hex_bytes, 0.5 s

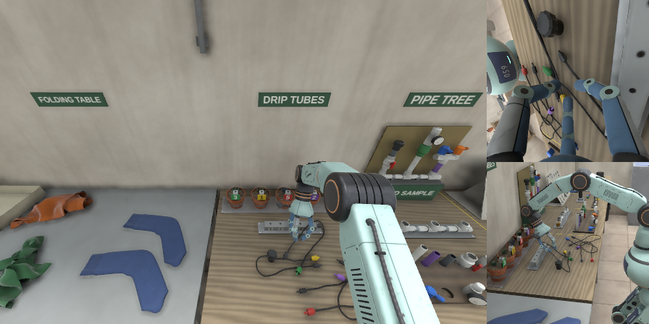R 219 662 421, -12 83 -54, 57 51 64, 26, tips 0 -21 147, 18 10 147, -18 11 146. Base. Camera 1550, 0 58 82, 100 0 0

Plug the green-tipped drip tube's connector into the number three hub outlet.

80B89B83CB7DAA4780D0A800800800800800800800800800800800800
